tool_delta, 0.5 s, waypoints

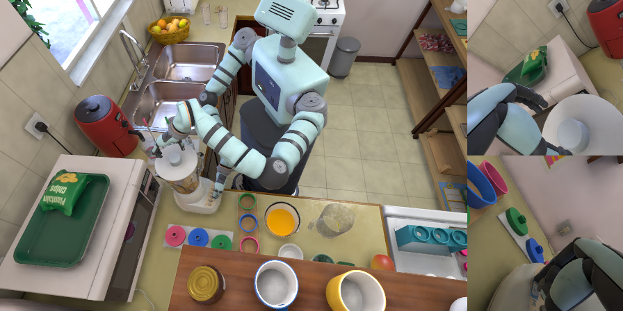R -126 1047 425, -34 90 -27, -21 -36 -91, 0, tips 17 37 68, 14 43 105, 6 36 63. L -247 706 454, -1 100 2, 96 0 26, 65, tips 12 0 104, 18 -77 105, 4 -78 105. Base. Camera 2026, -4 85 52, 100 5 0

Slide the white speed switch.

R499497499500500500501t500500500i501495499m500500500 L500500500500500500499t500501500i500500500m500500500 B500500500
